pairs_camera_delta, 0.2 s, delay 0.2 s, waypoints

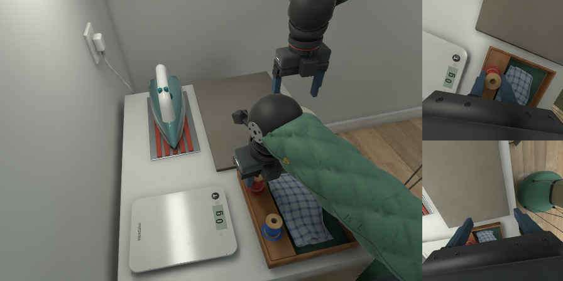R 209 -115 684, 7 70 71, 98 -17 8, 90. L 102 85 615, -1 56 83, 94 -27 19, 30. Base. Camera 566, -6 -70 -71

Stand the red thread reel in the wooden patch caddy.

R: position x=+0 y=+0 z=+0 rotation rx=+0.1 ry=-0.1 rz=+0.0 | L: position x=+0 y=+4 z=+4 rotation rx=+0.0 ry=+0.2 rz=+0.4 grip=+16
